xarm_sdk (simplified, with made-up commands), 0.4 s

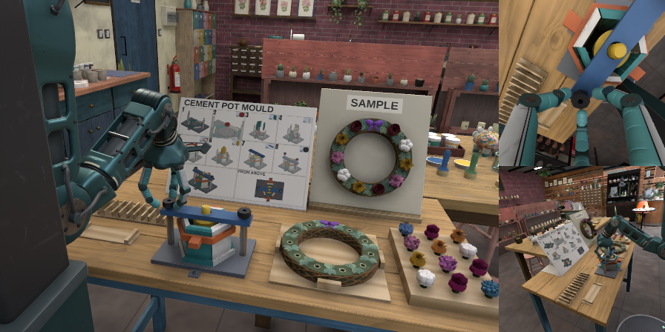R 351 -50 133, 0 0 -100, -100 -2 0, 39, tips 0 -28 152, 24 14 152, -24 14 152. Base. Camera -361 -327 520, 92 12 -37, 14 -99 4
arm.set_servo_cartesian([351.3, -50.1, 133.4, 179.9, -0.1, -88.8])
arm.set_gripper_position(222)
arm.move_thumb(0.0, -27.8, 152.3)
arm.move_index(23.9, 13.8, 152.3)
arm.move_middle(-23.8, 13.8, 152.3)
base.move(0.0, 0.0, 0.0)

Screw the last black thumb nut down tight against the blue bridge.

arm.set_servo_cartesian([351.3, -50.6, 187.4, 179.9, -0.1, -88.8])
arm.move_index(24.3, 14.6, 152.4)
arm.move_middle(-23.9, 13.5, 152.4)
